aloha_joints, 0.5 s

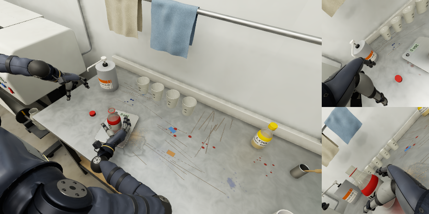R joints 31 29 -92 113 120 71 3, 447 33 90, 59 80 -4, 80 -59 3, 96, tips 15 -12 123, 21 105 125, 4 106 125, -12 106 122, -28 105 102. L joints 109 76 -116 135 53 -64 69, 448 277 163, 0 0 -100, -100 0 0, 96, tips 15 12 123, 24 -105 124, 6 -106 126, -10 -40 66, -21 -39 60. Torso joints 745. Camera 107 -422 781, 59 34 -73, 53 -84 4
[1.898, 1.328, -2.032, 2.355, 0.923, -1.118, 1.202, 1.00, 0.015, 0.012, 0.123, 0.024, -0.105, 0.124, 0.006, -0.106, 0.126, -0.010, -0.040, 0.066, -0.021, -0.039, 0.060, 0.549, 0.508, -1.597, 1.968, 2.089, 1.246, 0.061, 1.00, 0.015, -0.012, 0.123, 0.021, 0.105, 0.125, 0.004, 0.106, 0.125, -0.012, 0.106, 0.122, -0.028, 0.105, 0.102, 0.745]

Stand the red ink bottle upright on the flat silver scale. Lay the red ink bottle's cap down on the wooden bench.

[1.898, 1.328, -2.032, 2.355, 0.922, -1.118, 1.202, 1.00, 0.016, 0.013, 0.123, 0.024, -0.105, 0.124, 0.006, -0.107, 0.126, -0.010, -0.040, 0.066, -0.021, -0.039, 0.060, 0.528, 0.682, -1.625, 2.192, 2.057, 1.290, 0.027, 1.00, 0.015, -0.012, 0.123, 0.021, 0.106, 0.124, 0.004, 0.106, 0.125, -0.012, 0.107, 0.122, -0.028, 0.105, 0.102, 0.745]
